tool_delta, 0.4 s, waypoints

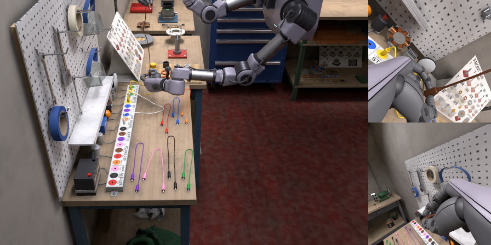R -154 501 1684, 30 57 -76, -82 -25 -51, 3, tips 15 38 124, 21 55 125, 5 57 125, -12 43 56, -28 40 51. L -171 875 1727, -19 3 98, 95 -27 19, 1, tips 15 -33 108, 22 -56 109, 5 -44 73, -11 -40 65, -27 -38 59. Base. Camera 1000, 0 56 83, 100 0 0

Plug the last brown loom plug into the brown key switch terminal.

R480490504500500500497t502514495i499491497m500494497r500498502l500500500 L503503487500490500499t501494498i500505498m500500496r500500496l500500496 B500500500
